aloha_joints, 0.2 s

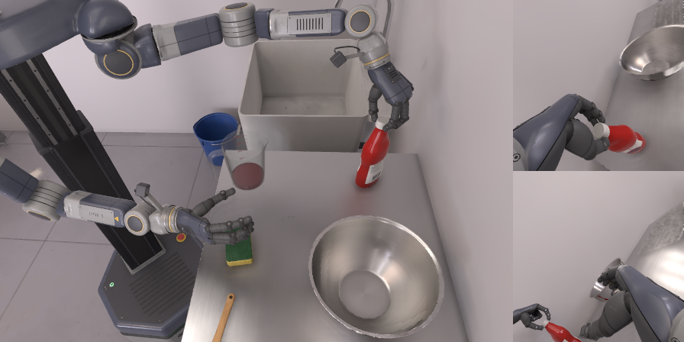R joints -72 21 38 75 -42 7 117, 502 224 175, 24 97 8, 96 -25 12, 84, tips 15 -2 124, 20 96 126, 4 97 125, -12 97 121, -28 97 106. L joints 64 91 -78 32 101 -66 -36, 570 620 224, 1 0 -100, -100 0 -1, 24, tips 15 -24 124, 24 -63 125, 5 -65 126, -10 -43 56, -22 -42 50. Torso joints 669. Camera 906 17 793, -55 37 -75, 62 78 -8
[1.123, 1.591, -1.361, 0.562, 1.771, -1.151, -0.630, 0.26, 0.015, -0.024, 0.124, 0.024, -0.063, 0.125, 0.005, -0.065, 0.126, -0.010, -0.043, 0.056, -0.022, -0.042, 0.050, -1.252, 0.364, 0.661, 1.306, -0.727, 0.131, 2.037, 0.88, 0.015, -0.002, 0.124, 0.020, 0.096, 0.126, 0.004, 0.097, 0.125, -0.012, 0.097, 0.121, -0.028, 0.097, 0.106, 0.669]

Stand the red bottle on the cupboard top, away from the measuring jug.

[1.120, 1.590, -1.361, 0.555, 1.770, -1.151, -0.633, 0.30, 0.015, -0.022, 0.124, 0.023, -0.067, 0.125, 0.004, -0.069, 0.126, -0.011, -0.042, 0.056, -0.022, -0.042, 0.051, -1.251, 0.365, 0.660, 1.306, -0.727, 0.130, 2.037, 0.88, 0.015, -0.003, 0.125, 0.021, 0.096, 0.126, 0.005, 0.097, 0.125, -0.012, 0.097, 0.121, -0.028, 0.098, 0.106, 0.668]
